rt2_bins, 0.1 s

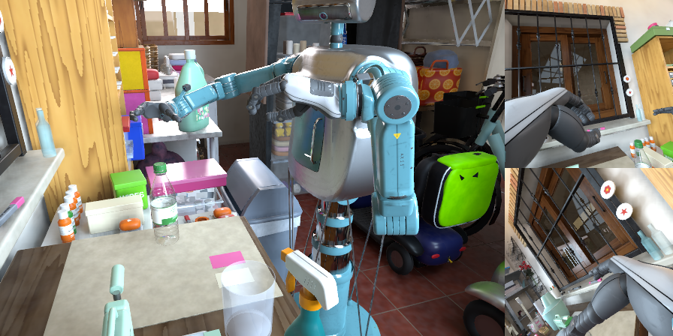R 570 -52 296, -8 99 -9, 97 10 21, 96, tips 15 -12 123, 21 106 124, 4 106 125. L 390 353 382, 51 -65 -56, -79 -11 -60, 21, tips 16 -33 121, 21 -66 124, 4 -73 124. Camera 603 959 522, -28 -89 -36, -95 30 0

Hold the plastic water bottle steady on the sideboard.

0 129 133 121 129 133 126 0 128 128 128 128 128 128 128 128 128 136 118 123 139 130 119 133 128 128 128 128 128 128 128 128 128
